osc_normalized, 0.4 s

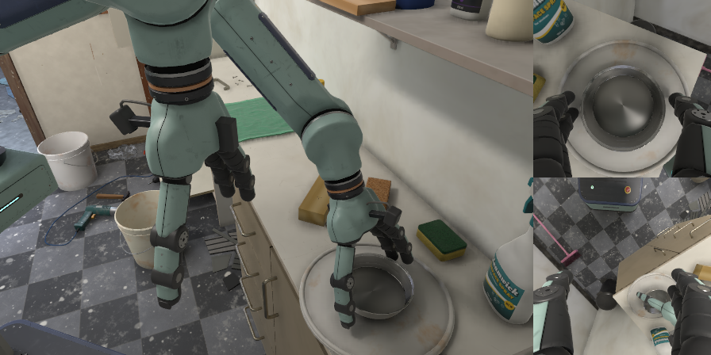R 592 118 266, 0 0 -100, 0 100 0, 152, tips 0 -92 177, 15 90 178, -15 90 178. L 795 288 45, 37 -15 -92, -39 -92 0, 152, tips 0 88 176, 15 -86 178, -15 -86 178. Camera 786 -178 584, -29 76 -58, 94 33 -5

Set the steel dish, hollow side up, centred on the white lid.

[0.000, 0.000, 0.000, 0.000, 0.000, 0.000, -1.00, 0.000, 0.000, 0.000, 0.000, 0.000, 0.000, 0.000, 0.000, 0.000, -0.007, 0.005, 0.135, 0.000, 0.000, 0.000, -0.99, 0.000, 0.000, 0.000, 0.000, 0.000, 0.000, 0.000, 0.000, 0.000]
